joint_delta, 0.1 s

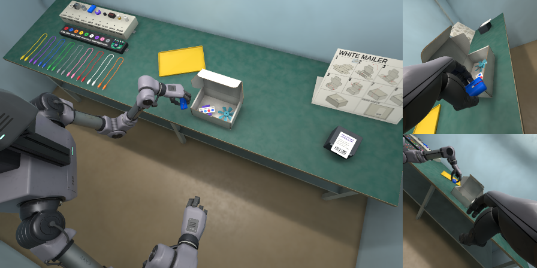R joints 26 47 116 94 -85 -29, 492 -282 252, 13 28 -95, 39 87 31, 51, tips 16 14 124, 23 79 125, 5 80 125, -11 40 66, -27 38 59. L joints 18 3 117 8 -88 -4, 554 262 138, 19 -2 -98, -97 13 -19, 32, tips 15 -22 124, 23 -70 125, 5 -69 125, -12 -43 56, -28 -40 50. Torso joints 470. Base. Camera 591 -352 1109, 1 39 -92, 96 -26 -10

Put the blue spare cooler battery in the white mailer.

R500499500500500500501t501500501i500500500r500500500l500500500 L561463391460537489485t501486497i499508498m500507498r500500500l500501501 B500500500
